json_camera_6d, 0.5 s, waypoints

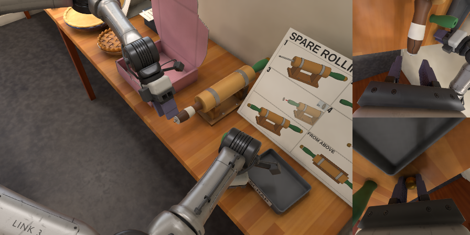R 146 172 704, 2 60 80, 6 80 -60, 23. L -25 -17 723, 37 85 38, 50 16 -85, 42. Base. Camera 683, -2 -60 -80
{"right": {"position": [0.146, 0.172, 0.704], "rotation": [0.998, -0.065, 0.021, 0.065, 0.800, -0.597], "gripper": 0.023}, "left": {"position": [-0.025, -0.017, 0.723], "rotation": [0.782, -0.507, 0.362, 0.500, 0.164, -0.850], "gripper": 0.042}, "base": [0.000, 0.000, 0.000]}

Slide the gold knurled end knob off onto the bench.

{"right": {"position": [0.146, 0.173, 0.706], "rotation": [0.997, -0.069, 0.019, 0.067, 0.799, -0.597], "gripper": 0.044}, "left": {"position": [-0.017, 0.008, 0.733], "rotation": [0.776, -0.509, 0.372, 0.508, 0.156, -0.847], "gripper": 0.042}, "base": [0.000, 0.001, 0.001]}
